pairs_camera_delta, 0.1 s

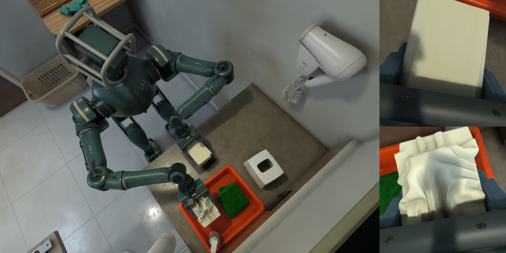R 60 336 829, 50 78 38, -81 58 -14, 80. L 38 120 973, 51 72 46, -75 64 -16, 81. Base. Camera 1047, -11 -37 -92

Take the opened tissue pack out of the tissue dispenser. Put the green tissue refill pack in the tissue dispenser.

R: position x=+1 y=+0 z=+0 grip=-3 | L: position x=-3 y=+6 z=+12 rotation rx=-0.1 ry=+0.3 rz=+0.8 grip=-5 | base forward=+0 left=+0 turn_left=+0.0
